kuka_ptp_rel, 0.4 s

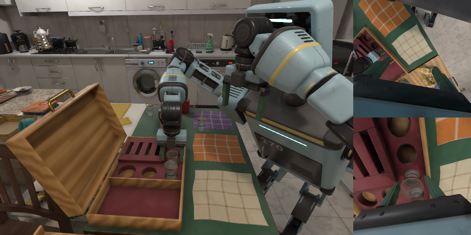R joints -7 136 38 116 115 -65 2, 471 -267 871, 1 0 -100, -76 65 -1, 66. L joints 154 -2 -65 81 -61 115 -84, 361 -57 1137, 0 0 -100, 0 100 0, 110. Torso joints 288. Base. Camera 827 260 1386, -52 -72 -46, -81 59 -1

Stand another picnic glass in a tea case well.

R: PTP_REL {A1 4.81, A2 -0.68, A3 2.19, A4 -1.89, A5 4.85, A6 -6.14, A7 -2.60}
